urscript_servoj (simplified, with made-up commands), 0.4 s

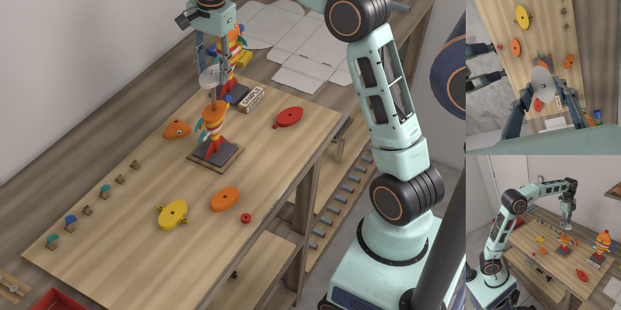R joints 23 26 15 72 -6 82 -97, 554 -121 293, 0 1 -100, 100 -2 0, 51. Torso joints 354. Base. Camera -76 821 1121, 37 -61 -70, -85 -52 0
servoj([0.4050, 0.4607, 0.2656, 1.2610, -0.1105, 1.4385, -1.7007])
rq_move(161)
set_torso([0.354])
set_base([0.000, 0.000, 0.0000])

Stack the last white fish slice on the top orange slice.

servoj([0.4081, 0.4848, 0.2596, 1.3997, -0.1192, 1.2773, -1.6920])
rq_move(169)
set_base([0.000, 0.000, -0.0001])
